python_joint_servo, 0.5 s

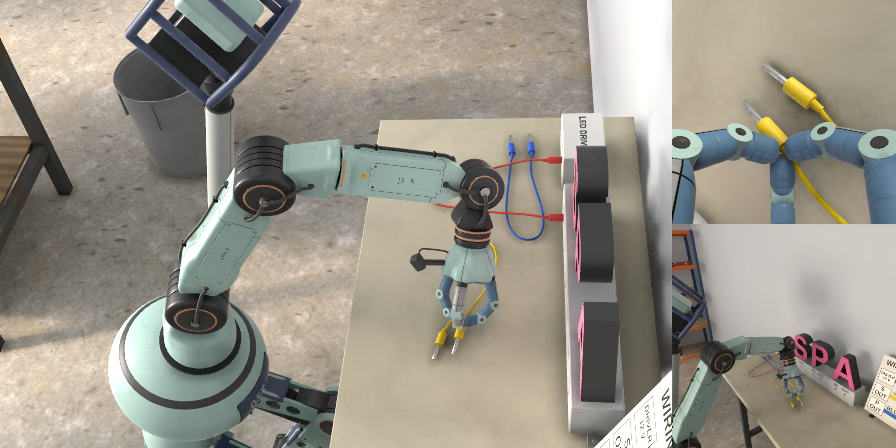R joints -21 12 82 -35 86 -63, 500 30 892, 1 -53 -85, 0 85 -53, 6, tips 0 -13 130, 10 4 132, -8 4 132. Torso joints 11. Base. Camera 813 -894 2227, -33 60 -73, 93 35 -14
arm.servo_j([-0.360, 0.215, 1.440, -0.612, 1.492, -1.094])
arm.gripper.move(0.006)
arm.move_thumb(0.000, -0.013, 0.130)
arm.move_index(0.010, 0.004, 0.132)
arm.move_middle(-0.008, 0.004, 0.132)
torso.move(0.011)
base.move(0.000, 0.000, 0.000)

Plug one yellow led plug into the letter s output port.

arm.servo_j([-0.362, 0.209, 1.416, -0.612, 1.518, -1.108])
arm.gripper.move(0.000)
arm.move_thumb(0.000, -0.008, 0.129)
arm.move_index(-0.001, 0.000, 0.126)
arm.move_middle(0.001, -0.001, 0.126)
